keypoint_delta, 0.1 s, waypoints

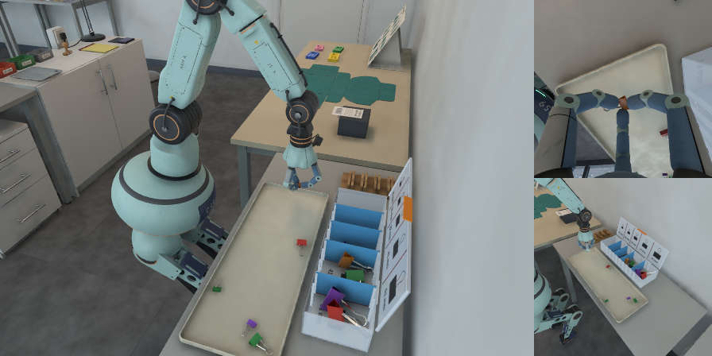R 90 654 862, 0 100 0, 34 0 -94, 13, tips 0 -15 132, 12 7 132, -12 6 132. Base. Camera 714, 0 59 81, 100 0 0

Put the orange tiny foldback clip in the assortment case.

R541480480504500488496500512t500501498i497498498m503499499 B499500500
